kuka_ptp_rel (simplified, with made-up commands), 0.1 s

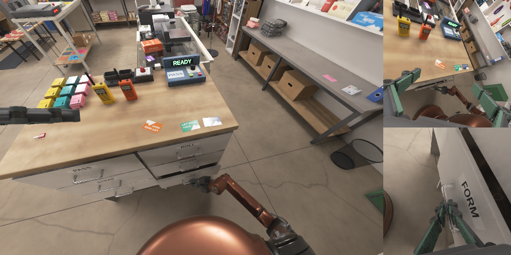R joints 9 30 -22 106 -136 51 -76, 499 -79 84, 39 51 -76, 89 0 46, 11. L joints 102 91 -28 95 -56 90 26, 536 227 877, 45 -60 -66, -48 -79 39, 138. Torso joints 155. Camera 268 -18 1108, 58 -14 -80, -24 -97 0

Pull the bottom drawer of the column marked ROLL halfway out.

R: PTP_REL {A1 -2.82, A2 0.06, A3 -0.06, A4 2.11, A5 -1.13, A6 -0.55, A7 -0.08}
R: GRIP(0.2)
